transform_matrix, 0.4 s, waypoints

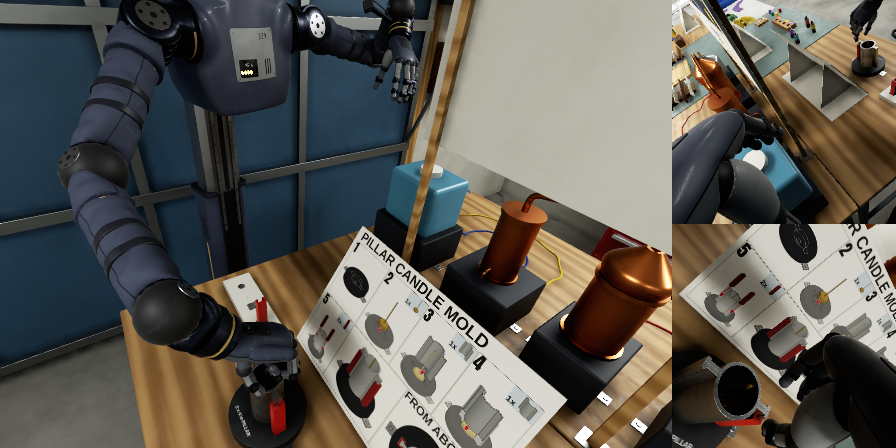R 620 -395 1001, 25 -3 -97, 28 96 4, 22, tips 14 21 124, 15 72 126, 6 44 74, -10 40 66, -21 40 59. L 361 241 1295, -13 -22 -97, -87 50 0, 96, tips 15 12 123, 21 -106 124, 4 -106 125, -13 -107 122, -28 -104 102. Base. Camera 860 -591 1511, -50 66 -56, 77 64 7
right matrix: -0.928 0.278 0.248 0.620 0.278 0.960 -0.034 -0.395 -0.248 0.037 -0.968 1.001; gripper: 0.022; thumb: 0.014 0.021 0.124; index: 0.015 0.072 0.126; middle: 0.006 0.044 0.074; ring: -0.010 0.040 0.066; little: -0.021 0.040 0.059
left matrix: -0.480 -0.868 -0.129 0.361 -0.838 0.497 -0.225 0.241 0.259 0.000 -0.966 1.295; gripper: 0.096; thumb: 0.015 0.012 0.123; index: 0.021 -0.106 0.124; middle: 0.004 -0.106 0.125; ring: -0.013 -0.107 0.122; little: -0.028 -0.104 0.102
base: 0.000 0.000 0.000

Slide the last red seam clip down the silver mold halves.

right matrix: -0.958 0.288 0.010 0.556 0.288 0.957 0.034 -0.353 0.000 0.036 -0.999 1.033; thumb: 0.015 0.021 0.124; index: 0.015 0.073 0.126; ring: -0.010 0.040 0.065
left matrix: -0.481 -0.868 -0.128 0.360 -0.838 0.497 -0.225 0.241 0.259 -0.001 -0.966 1.295
